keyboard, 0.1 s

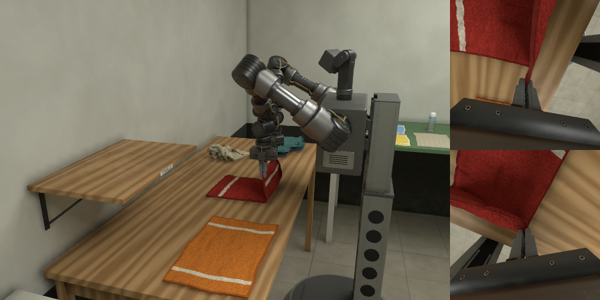R 230 623 1800, 0 100 -1, -37 1 93, 4. L 156 622 1576, 0 100 0, 95 0 -32, 3. Base. Camera 765, -1 31 95, 100 2 0

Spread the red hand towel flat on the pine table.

R> a5 f4 w2 l2 x1 L> a6 f5 w2 l1 z2
